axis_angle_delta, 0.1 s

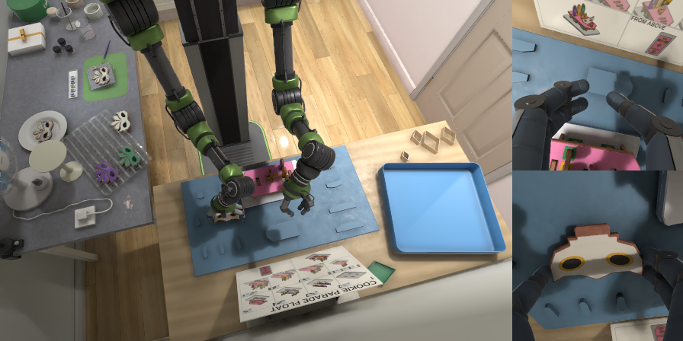R 603 -98 41, 17 -1 -98, 11 99 1, 97, tips 0 -59 145, 12 55 147, -12 56 146. L 677 145 201, 39 0 -92, 16 -99 6, 19, tips 0 19 145, 12 -18 146, -12 -18 147. Base. Camera 904 -37 1172, -38 8 -92, 23 97 -1

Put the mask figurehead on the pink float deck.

right position: 0.3 0.4 1.5; rotation: 0.16 -0.92 0.36 10.4; gripper: 8.3; thumb: 0.0 0.6 0.1; index: 0.0 -0.3 0.0; middle: 0.0 -0.5 0.0
left position: 0.0 0.0 0.0; thumb: 0.0 0.0 0.0; index: 0.0 0.1 0.0; middle: 0.0 0.0 0.0
base: 0.0 0.0 0.0
